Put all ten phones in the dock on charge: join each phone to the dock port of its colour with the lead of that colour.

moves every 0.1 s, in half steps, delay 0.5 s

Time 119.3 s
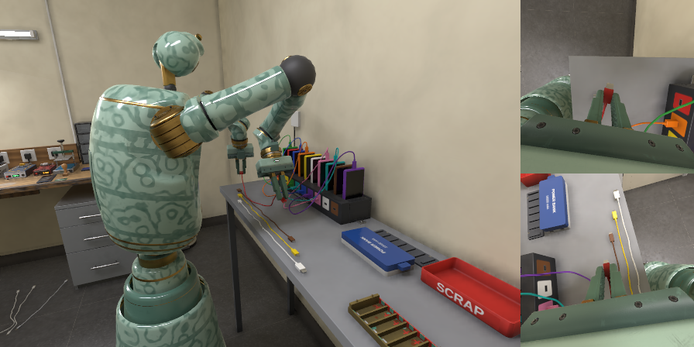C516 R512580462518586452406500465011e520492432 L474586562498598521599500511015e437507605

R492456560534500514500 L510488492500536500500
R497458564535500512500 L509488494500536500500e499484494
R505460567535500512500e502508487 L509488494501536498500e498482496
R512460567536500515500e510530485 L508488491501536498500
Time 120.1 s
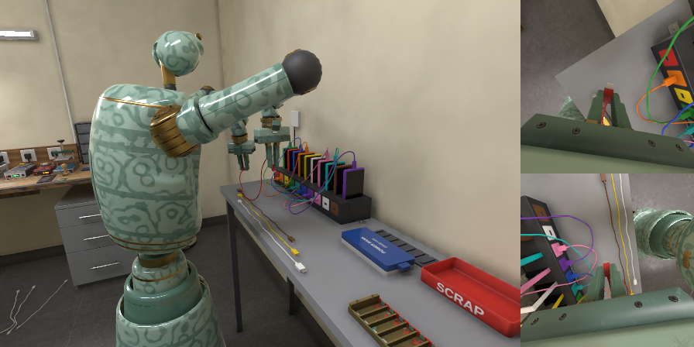C516 R507560487500600501406500465011e520492417 L479582559509598520591501457015e437502604

R521462571537502513500 L516490494500538500500
R523462572537500513500 L526492498500538500500
R526462582535500512500 L549494507500536500500
R529464591534500511500 L572498516500534500500
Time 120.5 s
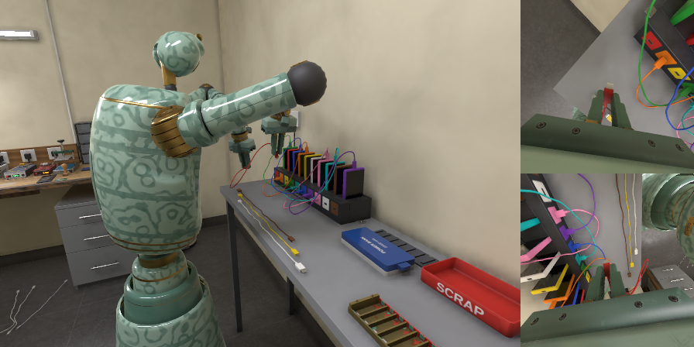C516 R511552501490596526406500465011e522498415 L481579558514598517576501435015e436500604

R534472599529500511500 L589504526500530500500
R537480604523500509500 L594510529501524498500
R538486607518502505500 L575528525500516497500
R538494607515502503500 L545548519500510497500
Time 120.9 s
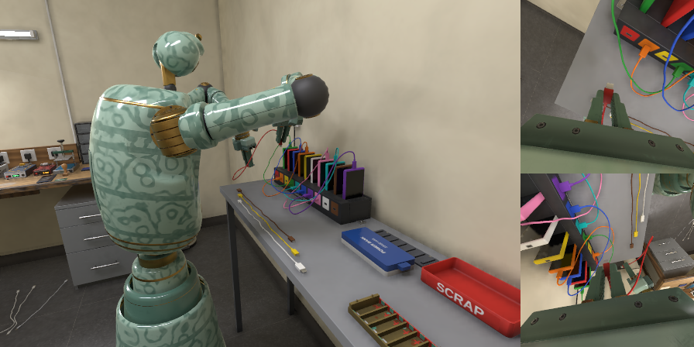C516 R516543517481585549406500465011e524504417 L485577557517598513555501417015e435498604

R537502604510502502500 L516552516
R538512600509500501500 L496548517
R533530582507500500500 L485544519
R524548556 L483538517
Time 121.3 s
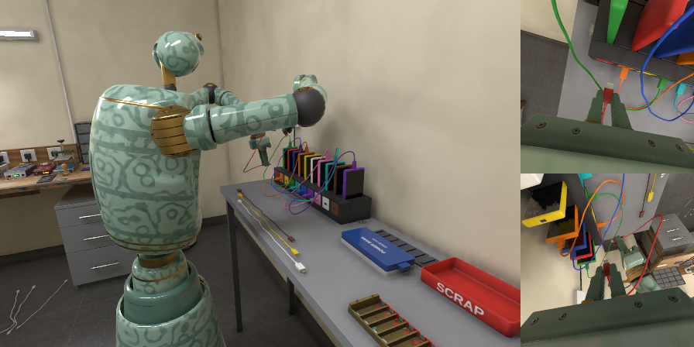C516 R524538537475573564406499465011e525511429 L504579562519598509537502407015e441499601

R514554529 L489524509e494506505
R505548511
R500532500
hold
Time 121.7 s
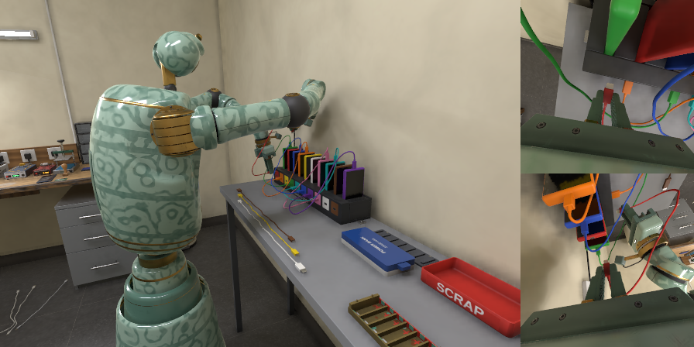C516 R533539558473567569406499465011e520514452 L507590566520598509534501406015e445505601

L497498500
hold
hold
hold
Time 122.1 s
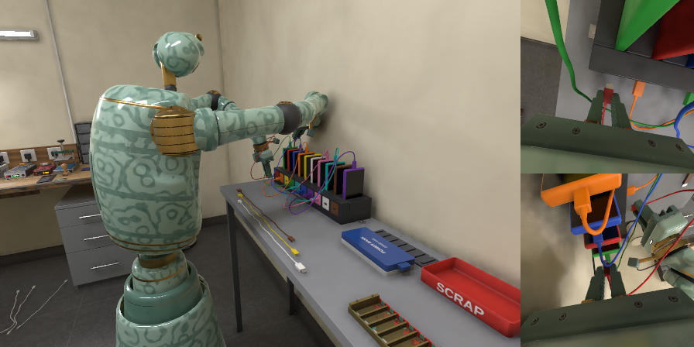C516 R536549564474566570406500465011e515520462 L505594567520598509534501406015e443507602

R499514502 L508500503
R499530502 L515500506500500503500
R500532500 L515500506
R500522497 L512498504
hold
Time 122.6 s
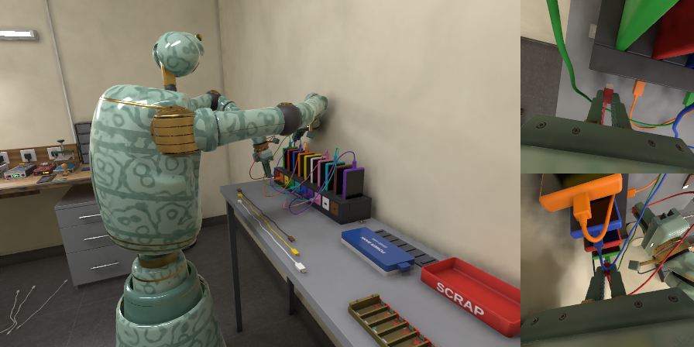C516 R535550564474566570406500465011e516520461 L505594568520598509534501406015e443507602

R498502499
L500498500
hold
hold
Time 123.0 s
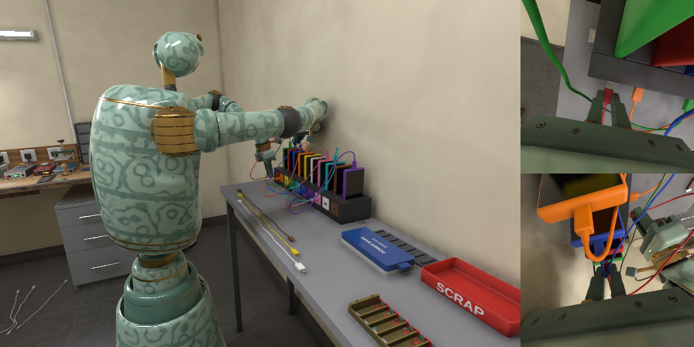C516 R536555564474566570406500465011e516523462 L507594569519598509534502406015e445507601

hold
R498500499 L502498501
R498506499 L508498503501500498500
R500512500 L514498505
